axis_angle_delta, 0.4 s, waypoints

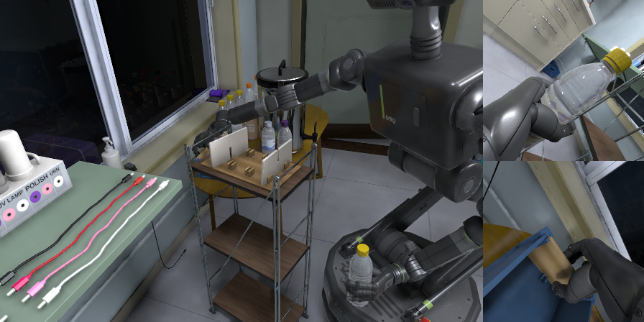R 475 -753 504, -11 -23 -97, 87 -49 2, 32, tips 16 24 124, 24 71 125, 6 70 125, -10 41 66, -22 39 59. L 292 48 433, 74 -67 -1, -67 -74 -3, 27, tips 16 -21 124, 24 -75 128, 4 -51 115, -12 -51 117, -28 -91 108. Base. Camera 820 601 1278, -31 -80 -51, -92 39 -6

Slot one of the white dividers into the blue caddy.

right position: 0.0 0.1 0.8; gripper: 3.2; thumb: 0.0 0.0 0.0; index: 0.0 0.0 0.0; middle: 0.0 0.0 -0.1; ring: 0.0 0.0 0.0; little: 0.0 0.0 0.0
left position: 0.0 0.0 0.0; rotation: 0.58 0.81 0.02 0.4; gripper: 1.2; thumb: 0.1 -0.9 -0.1; index: 0.0 0.2 0.0; middle: 0.0 0.3 -0.2; ring: 0.0 0.3 -0.1; little: 0.0 -0.1 0.0
base: 0.0 0.0 0.0
